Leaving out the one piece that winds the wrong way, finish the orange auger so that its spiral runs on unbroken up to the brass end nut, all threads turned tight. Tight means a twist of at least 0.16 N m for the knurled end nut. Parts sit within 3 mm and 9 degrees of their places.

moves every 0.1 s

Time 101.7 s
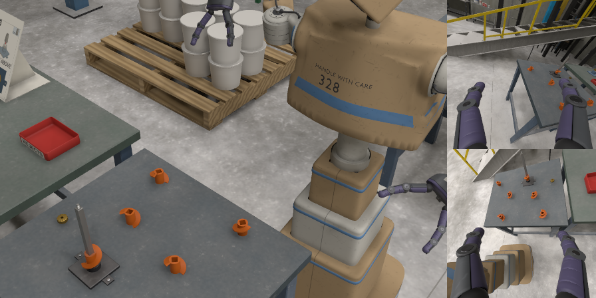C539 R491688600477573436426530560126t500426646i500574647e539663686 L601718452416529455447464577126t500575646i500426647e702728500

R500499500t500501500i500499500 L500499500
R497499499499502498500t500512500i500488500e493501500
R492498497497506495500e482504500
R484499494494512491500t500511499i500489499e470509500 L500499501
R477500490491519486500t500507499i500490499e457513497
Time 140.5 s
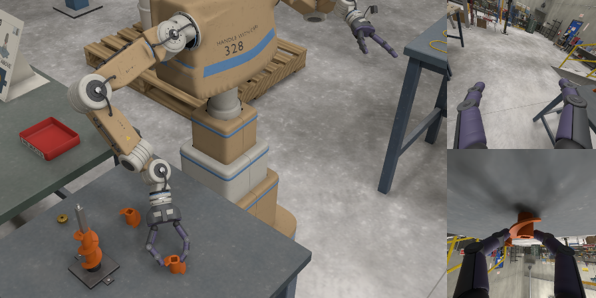C539 R466782476520568430596500527036t500473646i500526646e414689535 L627718638538529412419464453126t500575646i500426647e588728743

R497471501
R489454502
R481440502e472466527
R475436502e471465534
R470437503500502500500
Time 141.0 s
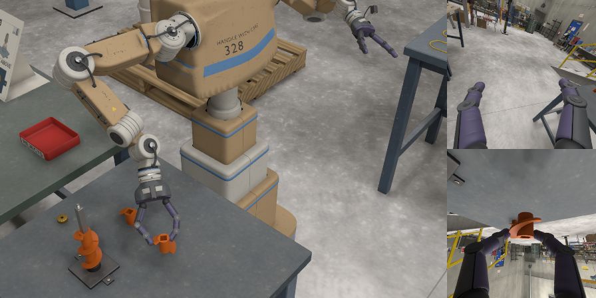C539 R459758477520568429596500527036t500473646i500526646e403675546 L627718638538529412419464453126t500575646i500426647e588728743

R468440503500507500500
R468442502500514500500
R468448502501521500500
R467452502501526501500
R463457502500529501500
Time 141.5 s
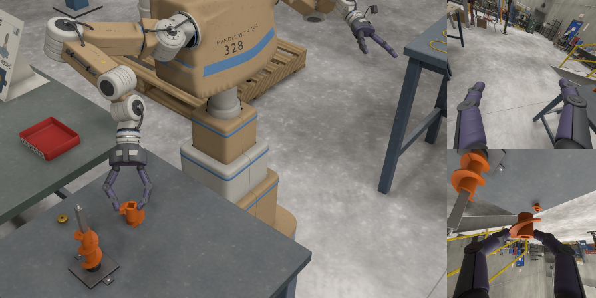C539 R443732478503569427600500504036t500473646i500526646e399662556 L627718638538529412419464453126t500575646i500426647e588728742

R459464502499530500500e514481491
R452471502499530500500e517471496
R449479502500528501500e519464500
R456488502500521501500e516472502
R467496502500514500500e507487502
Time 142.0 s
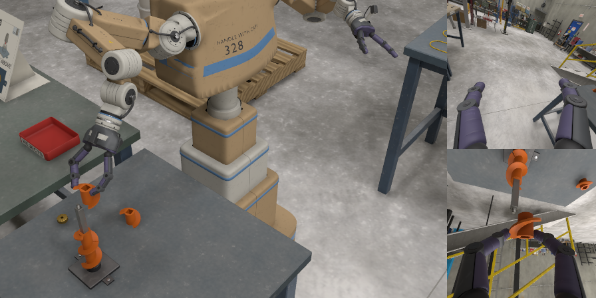C539 R417718478465569436588501453036t500473646i500526646e406648556 L627718638538529412419464453126t500575646i500426647e588728742

R480499502500508500500
hold
R499498502
hold
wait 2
R500499501
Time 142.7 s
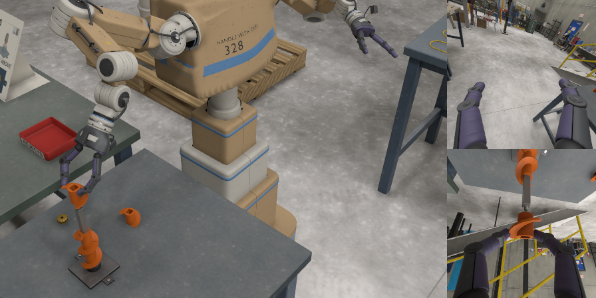C539 R412718478461569439585501447036t500473646i500526646e406647556 L627718638538529412419464453126t500575646i500426647e588728742

R500501501500498500500
R500503501500498499500
R499503502500498499500
R500504502
R500504501
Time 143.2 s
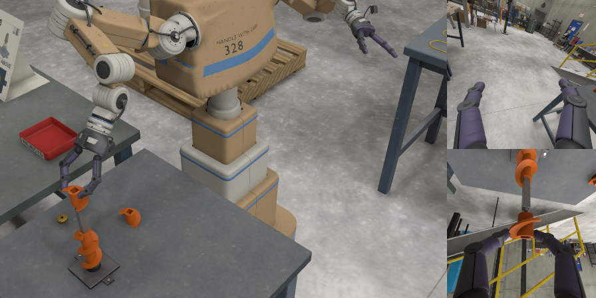C539 R412720478463569438586500449036t500473646i500526646e405648557 L627718638538529412419464453126t500575646i500426647e588728743

R500504501
R499503501
R500503502
R500503502
R500504502
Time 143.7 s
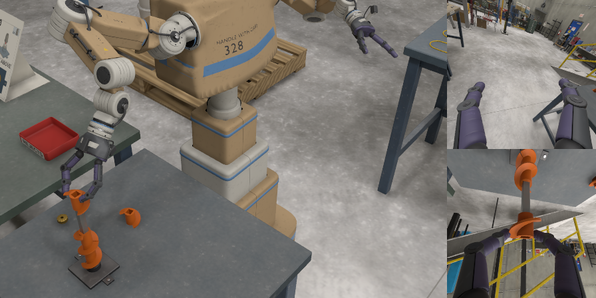C539 R412723478463569438586500449036t500473646i500526646e405649556 L627718638538529412419464453126t500575646i500426647e588728742

R499504501
R500502501
R500500502
hold
hold
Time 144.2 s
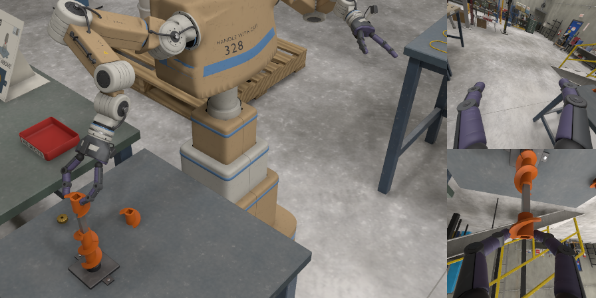C539 R412725478463569438586500449036t500473646i500526646e405650555 L627718638538529412419464453126t500575646i500426647e588728742

R500499501
R500509501
R500522502
R500533501
R500538501
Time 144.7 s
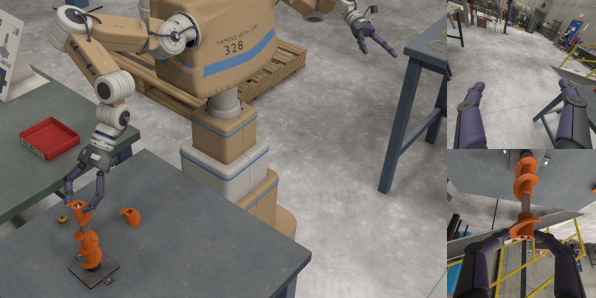C539 R412734478463569438586500449036t500473646i500526646e405654552 L627718638538529412419464453126t500575646i500426647e588728742

R500530502
R500518502
R500507502
R500502502
hold
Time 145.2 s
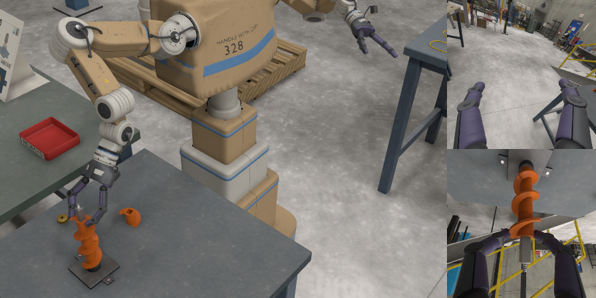C539 R412744478463569438586500449036t500473646i500526646e406659548 L627718638538529412419464453126t500575646i500426647e588728743

hold
Rt500520493i500472490
R500499501500499499500t500507498i500490498
Rt500501500i500499500
R500499502500500500500t500501500i500499500
Rt500501500
